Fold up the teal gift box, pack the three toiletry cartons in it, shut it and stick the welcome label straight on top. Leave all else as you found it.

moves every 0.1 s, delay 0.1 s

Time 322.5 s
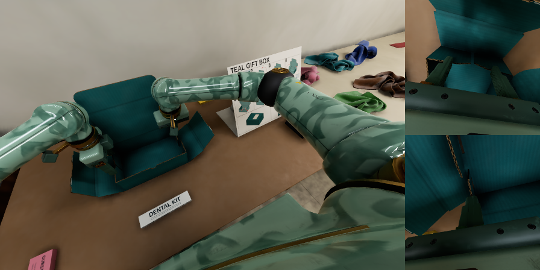C552 R472615348491598518410499456000e550556336 L423615313501600500457500590073e385564252 E475552

R506472495496500501500 L500511501
R514458496495499503500
R525462498494499503500
R537477504493499502500
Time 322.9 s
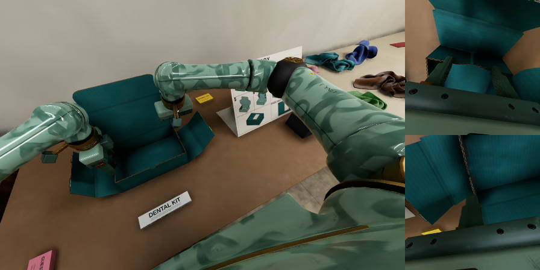C552 R477603346488599512410495456000e554550337 L423615313500600501457499590073e385564251 E475552

R546490508493500502500 L500512500
R551497510494500502500
R551499511494499502500
R550504511494499502500
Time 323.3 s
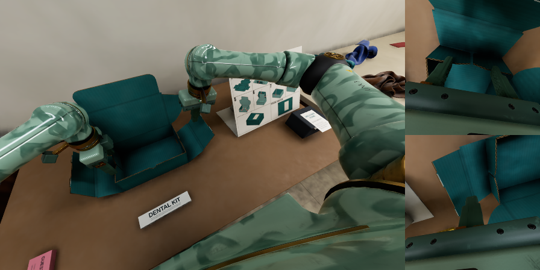C552 R496598348485599504411488456000e574547336 L423615313500600501457499590073e385564251 E475552

R546512510493499502500
R530528507493499502500
R514543504494499502500
R504552503495500502500
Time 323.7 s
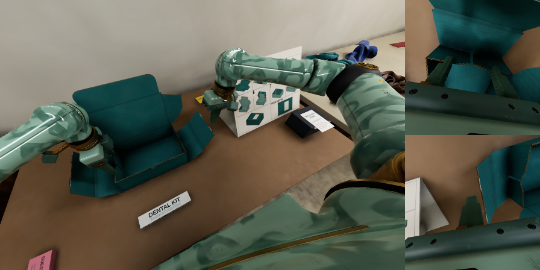C552 R512606351481598495412481456000e590550330 L423615313500600501457499590073e385564251 E475552

R498551502495500502500
R484533501
R469512502
R461501503
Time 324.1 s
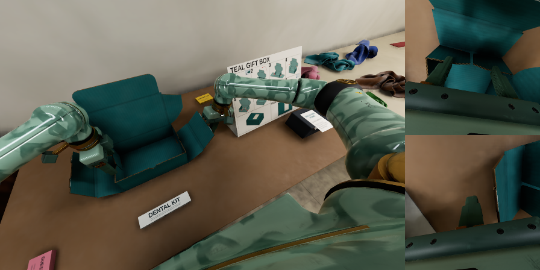C552 R509622351479597489413476457000e588559328 L423615313500600501457499590073e384564251 E475552

R463500502500500500512
R473496500
R484491498500500501522
R491490498
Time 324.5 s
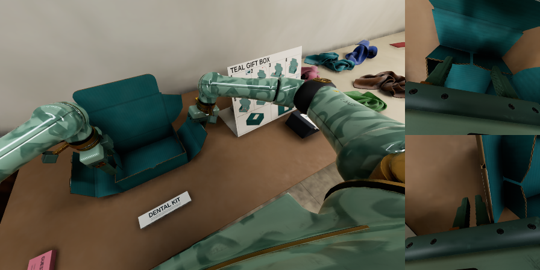C552 R496621352479597490413476457023e576561332 L423615313500600501457499590073e385564251 E475552

R494490498500500501522
R491488497
R486486495499500501500
R479485491
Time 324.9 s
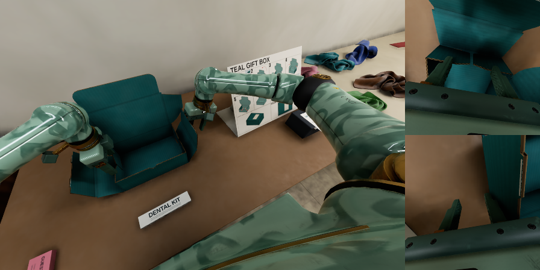C552 R493616350477597490413475457045e575559333 L423615313500600501457499590073e385564251 E475552

R474485488500500500500 L499511499
R471488487502500497500 L499510499
R470494486504500493500 L499509499
R470500487508501491500
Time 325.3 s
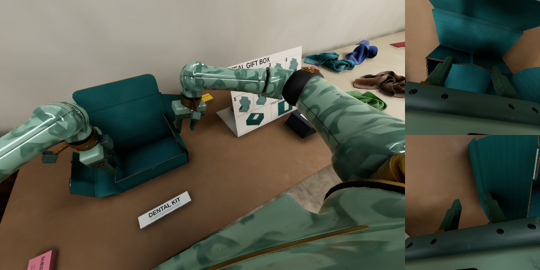C552 R482610345480598491413478456045e567556335 L423615313500600501457499590073e385564251 E475552

R471505487513501491500
R481510492514501494500
R492513497512501498500
R498515501510500500500
